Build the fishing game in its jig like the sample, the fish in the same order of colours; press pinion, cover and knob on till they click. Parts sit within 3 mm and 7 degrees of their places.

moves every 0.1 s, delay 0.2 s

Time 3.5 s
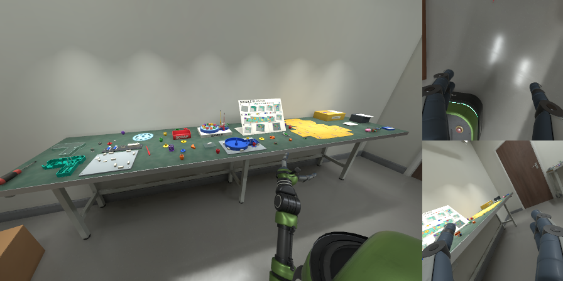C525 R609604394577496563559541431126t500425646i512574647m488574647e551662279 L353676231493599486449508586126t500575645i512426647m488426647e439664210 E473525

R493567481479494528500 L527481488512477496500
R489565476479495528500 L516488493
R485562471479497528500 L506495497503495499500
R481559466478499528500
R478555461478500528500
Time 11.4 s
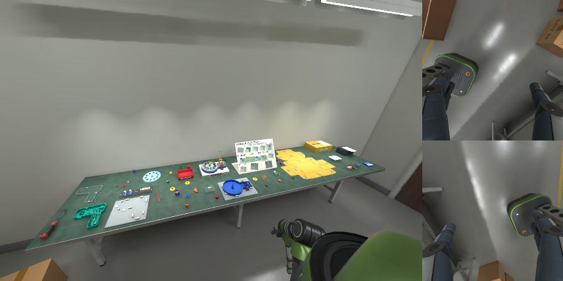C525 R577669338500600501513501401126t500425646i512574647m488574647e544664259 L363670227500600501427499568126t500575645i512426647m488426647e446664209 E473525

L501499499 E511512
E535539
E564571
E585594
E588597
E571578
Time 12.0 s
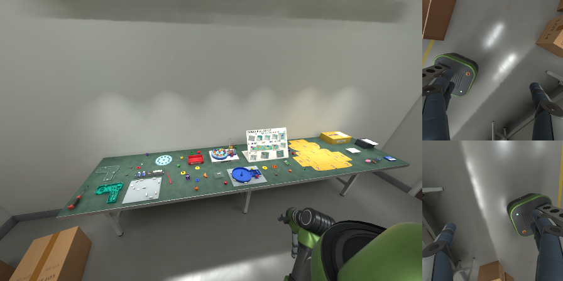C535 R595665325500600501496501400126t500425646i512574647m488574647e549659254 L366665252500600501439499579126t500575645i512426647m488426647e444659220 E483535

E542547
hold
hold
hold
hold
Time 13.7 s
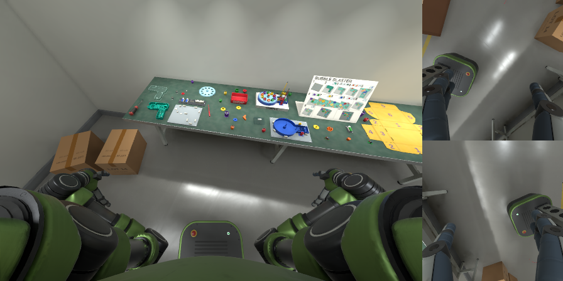C554 R620657299500600501467501406126t500425646i512574647m488574647e558652246 L380657296500600501465499594126t500575645i512426647m488426647e448652245 E500554

B544461490
B548459489
B550457489
B552455488
B553453488
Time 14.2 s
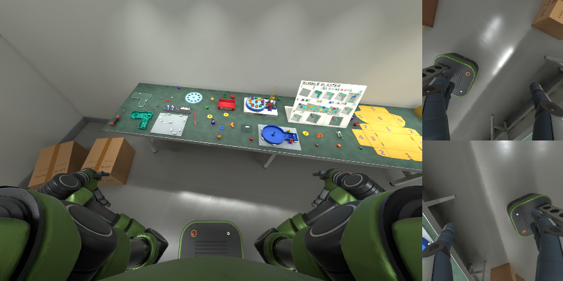C554 R620657299500600501467501406126t500425646i512574647m488574647e558652247 L380657296500600501465499594126t500575645i512426647m488426647e448652246 E500554

B554452487
B554452487
B554453488
B553454488
B551455488
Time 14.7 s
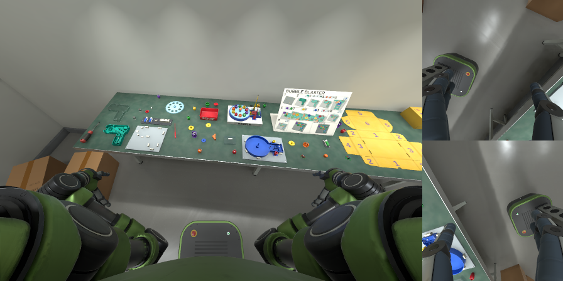C554 R620657299500600501467501406126t500425646i512574647m488574647e558652246 L379657296500600501465499594126t500575645i512426647m488426647e448652245 E500554

B550456488
B548458489
B545461490
B541464491
B538467491
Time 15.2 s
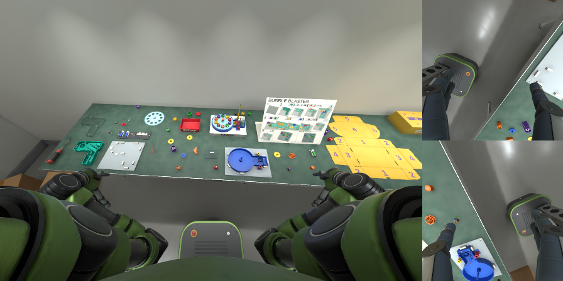C554 R620657299500600501467501406126t500425646i512574647m488574647e557652245 L379657296500600501465499594126t500575645i512426647m488426647e447652244 E500554

B534470492
B530474493
B525478494
B520483495
B515487497
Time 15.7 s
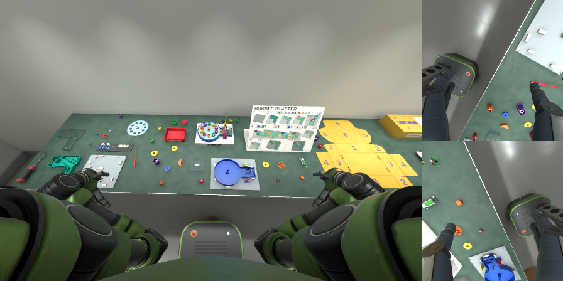C554 R620657298500600501467501406126t500425646i512574647m488574647e556652244 L379657295500600501465499594126t500575645i512426647m488426647e446652243 E500554

B510492498
hold
hold
hold
hold
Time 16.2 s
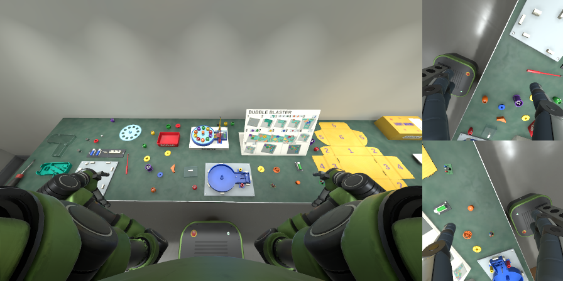C554 R620657298500600501467501406126t500425646i512574647m488574647e555652243 L379657295500600501465499594126t500575645i512426647m488426647e445652241 E500554

hold
hold
hold
hold
hold
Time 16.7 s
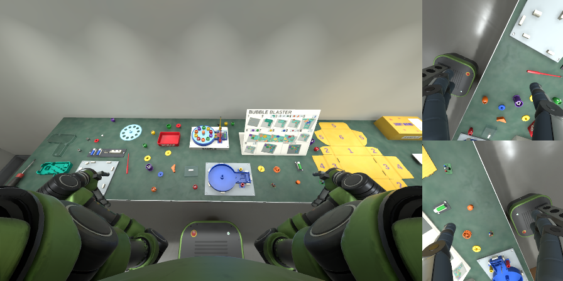C554 R620657299500600501467501406126t500425646i512574647m488574647e556652243 L379657296500600501465499594126t500575645i512426647m488426647e445652242 E500554

R489500503500498500500t500507500i500494500m500494500
R477502509500495500500t500512500i500488500m500488500
R462504515500491500500t500511500i500489500m500489500
R451504520500488500500t500511499i500490499m500490499
R443505522500486500500t500511500i500489500m500489500
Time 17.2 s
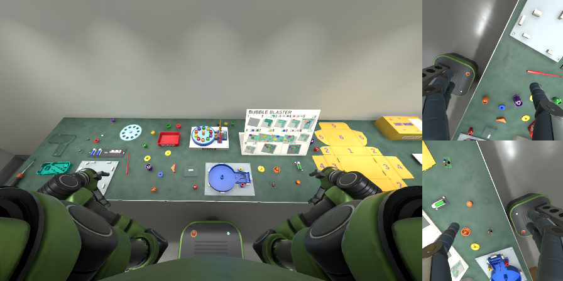C554 R613658302500600501472501404110t500436646i512563647m488563647e552652241 L379657296500600501465499594126t500575645i512426647m488426647e445652242 E500554

R440505523500484500500t500511500i500489500m500489500
R440506523500483501500t500512500i500488500m500488500
R440506524500482501500t500511500i500489500m500489500
R440506524500480501500t500511500i500489500m500489500
R439505525500479501500t500511500i500488500m500488500
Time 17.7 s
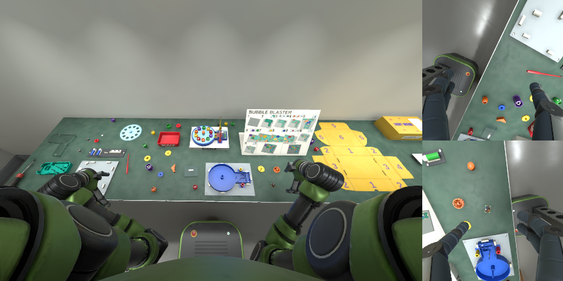C554 R588660312501600500495500400076t500453646i512546647m488546647e549651232 L380657296500600501465499594126t500575645i512426647m488426647e445652242 E500554

R440505525500479501500t500512500i500488500m500488500
R439506525500478501500t500512500i500488500m500488500
R440506524500478501500t500512500i500488500m500488500
R439506524500477501500t500506499i500495499m500495499
R440506524500477501500t500521492i500483495m500483495
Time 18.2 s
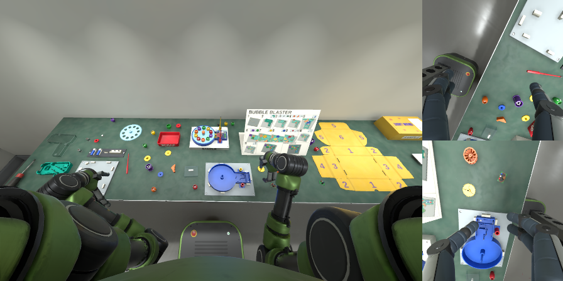C554 R561663322501600499527498404042t500470646i512529647m488529647e554651233 L380657296500600501465499594126t500575645i512426647m488426647e445652242 E500554

R439505525500476501500t500504499i500497499m500497499
R440505525500476501500t500517494i500486496m500486496
R439505525500476501500t500493503i500504502m500504502
R439505525500476501500t500493503
R439505525500477501500t500490504
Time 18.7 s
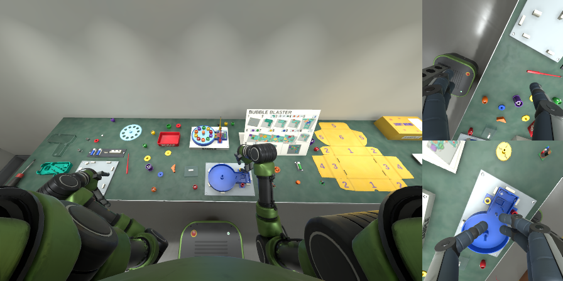C554 R534666333502600498559498419013t500486642i512516644m488516644e555652245 L380657296500600501465499594126t500575645i512426647m488426647e445652242 E500554

R440505525500477501500
R440505525500477501500
R440505525500477501500
R439505525500478501500
R440505525501478500500
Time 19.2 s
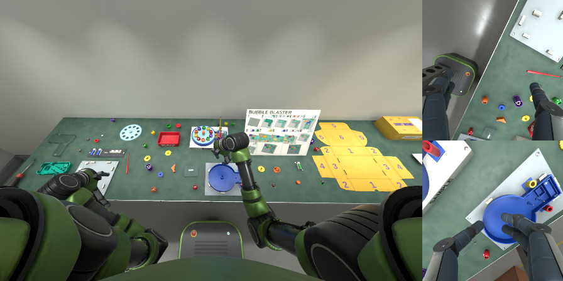C554 R508669343502600498583497445029t500476645i512523646m488523646e549650262 L380657296500600501465499594126t500575645i512426647m488426647e445652242 E500554

R440504525501479500500
R440504525500480501500
R440504525500481501500
R440505524500482501500
R441505524501483500500
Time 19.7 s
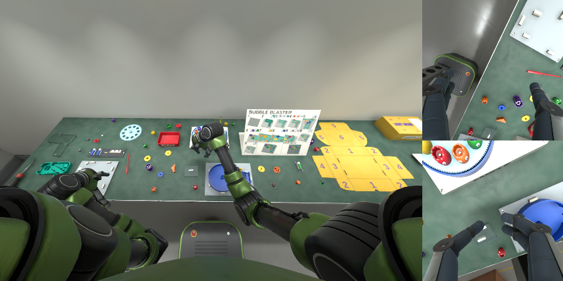C554 R481671354503600499596496474029t500476645i512523646m488523646e536642279 L380657296500600501465499594126t500575645i512426647m488426647e446652242 E500554

R443504524501484501500
R447504522501486501500
R457503518500490501500
R469502513500493501500
R483500507
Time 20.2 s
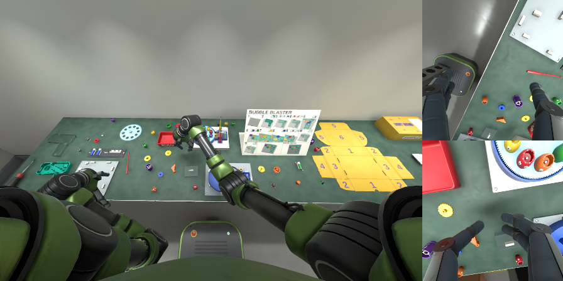C554 R456674364504600500600496496029t500476645i512523646m488523646e521629293 L380657295500600501465499594126t500575645i512426647m488426647e446652242 E500554

R493499503
hold
hold
hold
hold
hold
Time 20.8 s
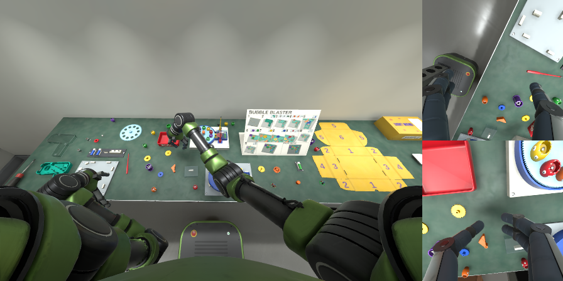C554 R451674366503600500600497499029t500476645i512523646m488523646e518625296 L380657295500600501465499594126t500575645i512426647m488426647e446652242 E500554

R502499499
hold
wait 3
B500503500
B500508500
B500514500
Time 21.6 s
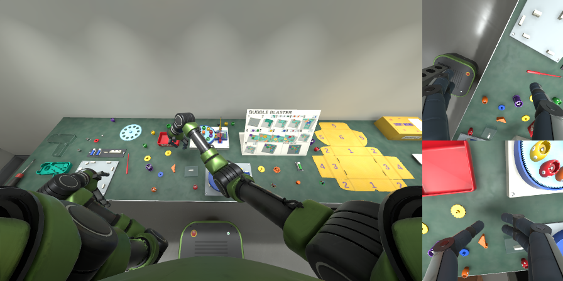C554 R452674366503600500600497499029t500476645i512523646m488523646e518626296 L380657295500600501465499594126t500575645i512426647m488426647e445652242 E500554

R499499499 B500519500
B501525500
B501530500
B501535499
B501540499
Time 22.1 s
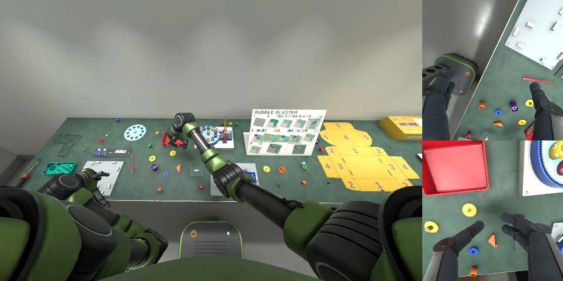C554 R451674366503600500600497499029t500476645i512523646m488523646e517626296 L379657296500600501465499594126t500575645i512426647m488426647e445652242 E500554

B501545500
B501548500
B501552500
B501555500
B501558500
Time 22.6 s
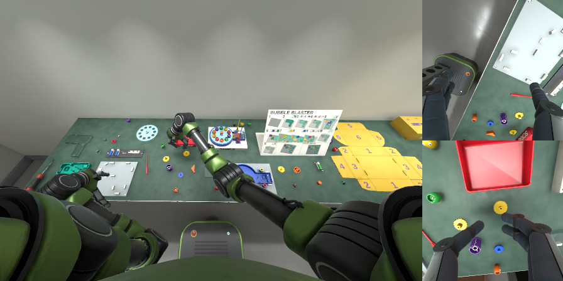C554 R452674366503600500600497499029t500476645i512523646m488523646e518626296 L380657296500600501465499594126t500575645i512426647m488426647e445652242 E500554

B501561499
B502563499
B502564500
B501565500
B501567499
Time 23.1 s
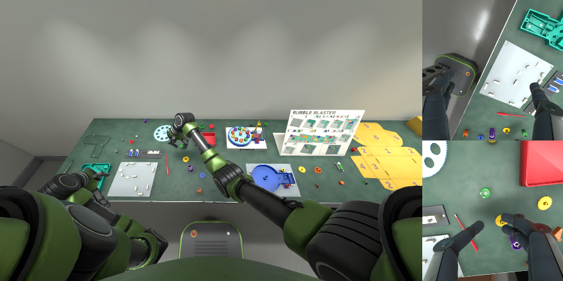C554 R452674366503600500600497499029t500476645i512523646m488523646e518626296 L380657296500600501465499594126t500575645i512426647m488426647e446652242 E500554

B502567499
B502566500
B501565500
R502499499 B501564500
B501562499
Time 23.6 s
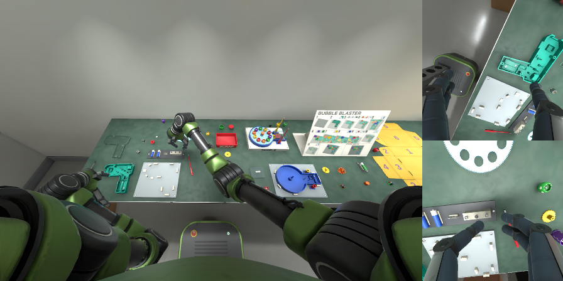C554 R452674366503600500600497499029t500476645i512523646m488523646e518626296 L380657295500600501465499594126t500575645i512426647m488426647e446652241 E500554

B501559499
B501557500
B501554500
B501551500
B501546500
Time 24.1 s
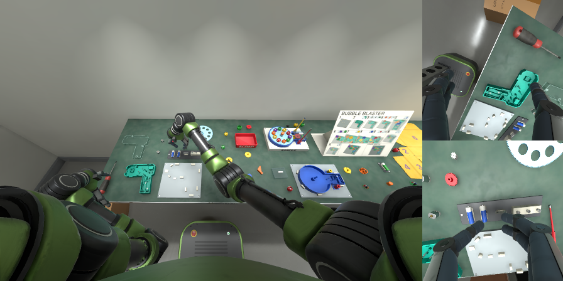C554 R452674366503600500600497499029t500476645i512523646m488523646e518626296 L380657296500600501465499594126t500575645i512426647m488426647e446652242 E500554

B501542500
B501538499
B501533499
B501527500
B501522500
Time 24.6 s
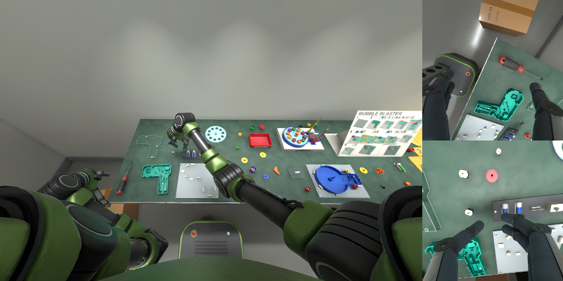C554 R452674366503600500600497499029t500476645i512523646m488523646e519626296 L380657296500600501465499594126t500575645i512426647m488426647e447652242 E500554

B500517500
B500512500
hold
hold
hold
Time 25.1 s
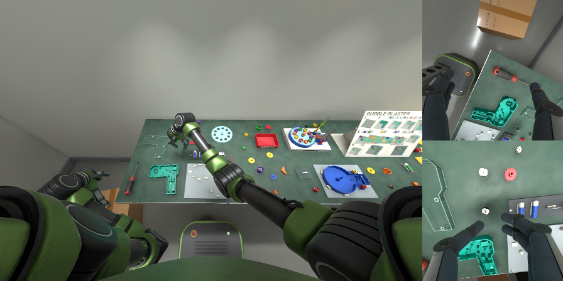C554 R453674366503600500600497499029t500476645i512523646m488523646e519626296 L380657296500600501465499594126t500575645i512426647m488426647e447652242 E500554

hold
hold
hold
hold
hold
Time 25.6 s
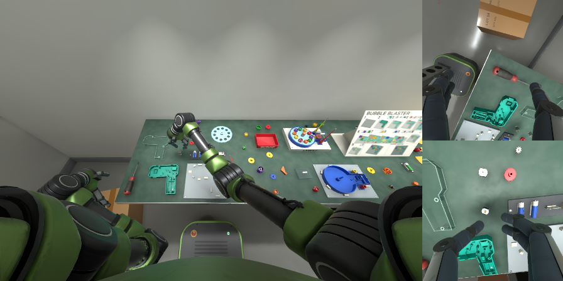C554 R452674366503600500600497499029t500476645i512523646m488523646e518626296 L380657295500600501465499594126t500575645i512426647m488426647e446652242 E500554

hold
R501497499500495500500
R501494499500488500500
R500490498500479500500
R500488496500472500500
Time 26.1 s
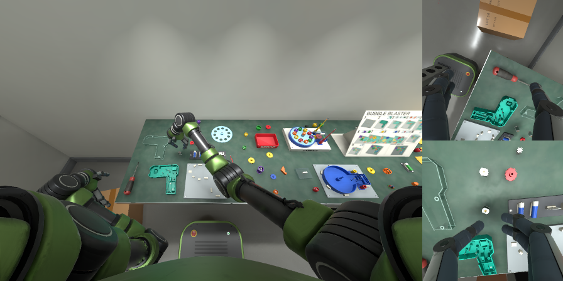C554 R452673366503600500600497505029t500476645i512523646m488523646e518625297 L380657296500600501465499594126t500575645i512426647m488426647e446652242 E500554

R499488494500467500500
R498490492500465500500
R498492491500464500500
R498495490500464500500
R498497489499464500500
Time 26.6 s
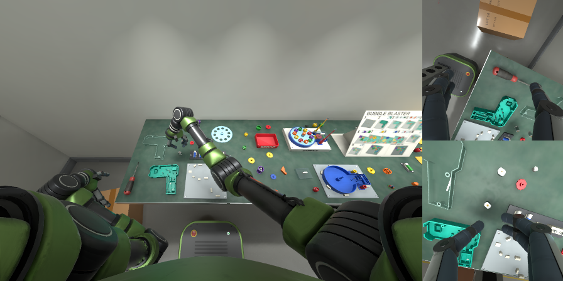C554 R451669364503600502586496551029t500476645i512523646m488523646e515619301 L380657295500600501465499594126t500575645i512426647m488426647e446652242 E500554

R497497489500464501500
R497498488503465502500
R498499488508467505500
R499500488515472508500
R500500488521476511500
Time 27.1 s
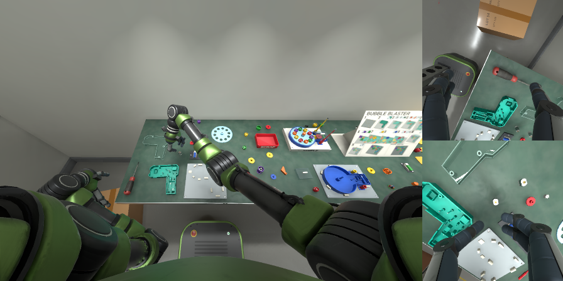C554 R450668359499600506548495588029t500476645i512523646m488523646e511616302 L380657295500600501465499594126t500575645i512426647m488426647e446652241 E500554

R500500488524477512500
R500500488525476510500
R499500489524474506500
R499500490523473503500
R499500491522472500500
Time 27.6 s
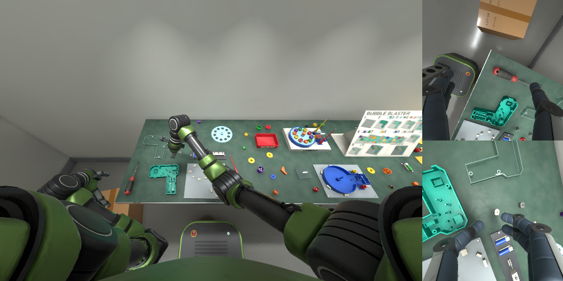C554 R448669355476591535515468594029t500476645i512523646m488523646e519632288 L380657296500600501465499594126t500575645i512426647m488426647e446652242 E500554

R499500492522471498500
R500500493521470495500
R499501493519469493500
R499502494517469491500
R498502495516469489500
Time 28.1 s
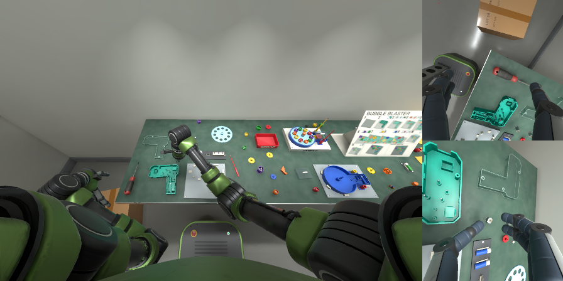C554 R447669353460578548475440576029t500476645i512523646m488523646e522638279 L380657296500600501465499594126t500575645i512426647m488426647e446652242 E500554

R499502498514469487500
R499502501512470485500
R500502504510470483500
R500502505508470481500
R501501505506470480500
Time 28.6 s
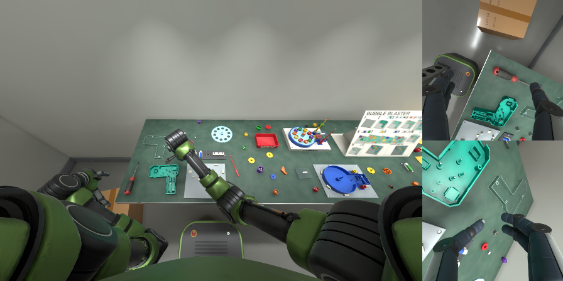C554 R446670353453577543434437541029t500476645i512523646m488523646e521638278 L380657296500600501465499594126t500575645i512426647m488426647e446652242 E500554

R501500506503470479500
R501500506500471478500
R500500507497473477500
R500500508493475476500
R500500508489478475500
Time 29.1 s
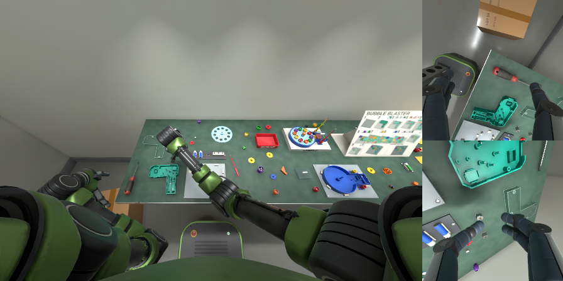C554 R447671355464589527407462502029t500476645i512523646m488523646e513631283 L380657296500600501465499594126t500575645i512426647m488426647e446652242 E500554

R500500507487483477500
R500500506486488480500
R500499506488489483500
R502499506492482489500
R503501507497473494500
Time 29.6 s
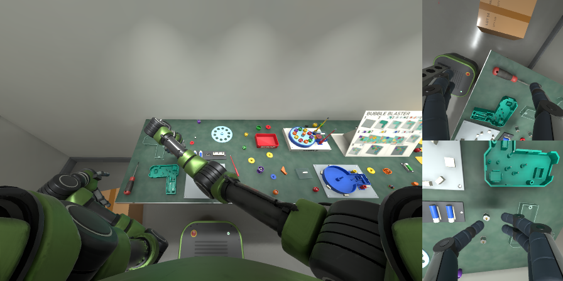C554 R447672358492600503402492481029t500476645i512523646m488523646e498611295 L380657296500600501465499594126t500575645i512426647m488426647e446652242 E500554

R504503508499466498500
R503502509500464500500
R503502510500463500500
R503502510501464500500
R503503510501466500500
